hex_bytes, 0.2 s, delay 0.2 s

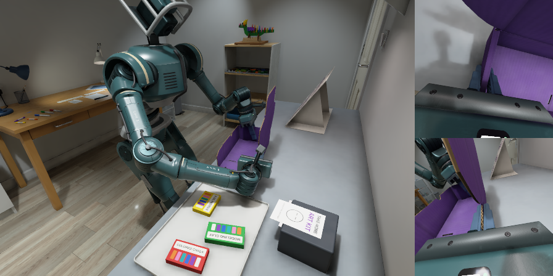R 187 442 700, 41 11 91, 91 1 -41, 3. L 208 469 912, 32 94 -15, -41 -1 -91, 13. Base. Camera 1278, -2 46 89, 100 3 0

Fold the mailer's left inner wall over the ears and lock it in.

800800800800800800FFF7FA8007F9800800800EBB800800800
